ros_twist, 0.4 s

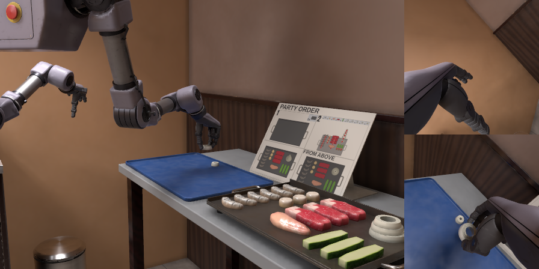R 577 -307 952, 0 0 -100, 91 -42 0, 36, tips 15 21 124, 23 72 126, 5 71 125, -12 41 59, -27 39 54. L 513 236 1088, 39 28 -88, -86 -23 -45, 96, tips 15 12 123, 26 -105 124, 5 -106 125, -16 -106 122, -40 -102 103. Base. Camera -855 -803 1261, 93 33 -17, 34 -94 0

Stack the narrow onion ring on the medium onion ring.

right_twist: {linear: {x: 0.000, y: 0.000, z: 0.000}, angular: {x: 0.00, y: 0.00, z: 0.00}}
right_gripper: {position: 0.021}
right_thumb: {thumb_x: 0.000, thumb_y: 0.000, thumb_z: 0.000}
right_index: {index_x: 0.000, index_y: 0.000, index_z: 0.000}
right_middle: {middle_x: 0.000, middle_y: -0.003, middle_z: 0.000}
right_ring: {ring_x: 0.000, ring_y: 0.002, ring_z: -0.003}
right_little: {little_x: 0.000, little_y: 0.002, little_z: -0.003}
left_twist: {linear: {x: 0.000, y: 0.000, z: 0.000}, angular: {x: 0.00, y: 0.00, z: 0.00}}
left_gripper: {position: 0.096}
left_thumb: {thumb_x: 0.000, thumb_y: 0.000, thumb_z: 0.000}
left_index: {index_x: 0.000, index_y: 0.000, index_z: 0.000}
left_middle: {middle_x: 0.000, middle_y: 0.000, middle_z: 0.000}
left_ring: {ring_x: 0.000, ring_y: 0.000, ring_z: 0.000}
left_little: {little_x: 0.000, little_y: 0.000, little_z: 0.000}
cmd_vel: {linear: {x: 0.000, y: -0.008}, angular: {z: -0.016}}
